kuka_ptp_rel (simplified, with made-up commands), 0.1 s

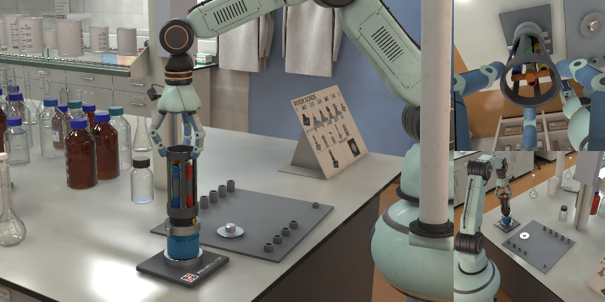R joints -34 29 81 -4 66 164, 464 303 1094, -1 -2 -100, -63 -78 2, 65, tips 0 -40 146, 36 21 146, -34 21 146. Torso joints 313. Base. Camera -303 1311 1446, 52 -81 -27, -84 -54 1

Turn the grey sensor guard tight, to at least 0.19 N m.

PTP_REL {A1 0.15, A2 0.08, A3 -0.13, A4 0.36, A5 0.07, A6 0.07}
GRIP(50.4)
